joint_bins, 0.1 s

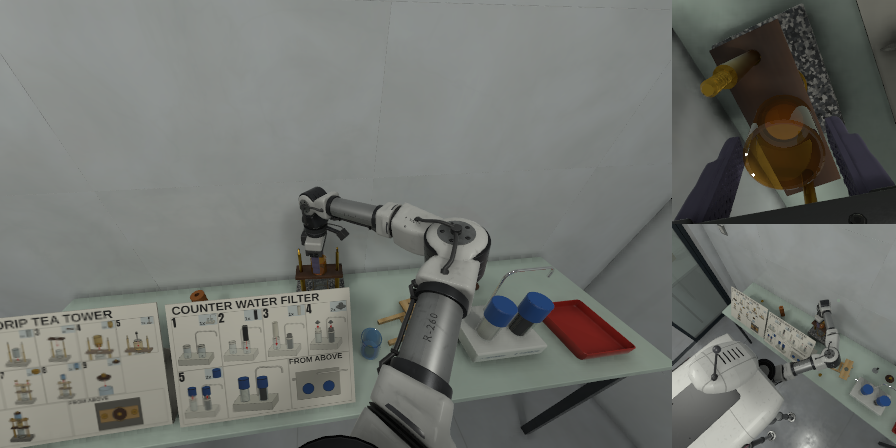R joints 37 104 -99 91 -76 82 147, 787 72 186, 0 -1 -100, -100 8 0, 62. Torso joints 672. Base. Camera 258 2 702, 82 2 -57, 2 -100 0

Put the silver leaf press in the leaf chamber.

129 132 132 128 132 132 127 144 128 128 128 128
